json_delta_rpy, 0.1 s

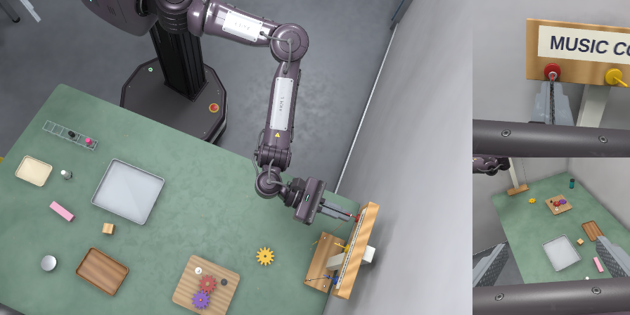R 369 -5 1358, 23 79 -56, 97 -25 5, 110. L 270 861 1142, -18 98 -2, 98 18 0, 3. Base. Camera 571 726 2272, -24 -15 -96, -54 84 0

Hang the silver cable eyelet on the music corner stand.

{"left": {"position": {"x": 0.2, "y": 0.3, "z": -0.4}, "rotation": {"roll": -0.1, "pitch": 0.1, "yaw": 0.0}, "grip": 0.39}}
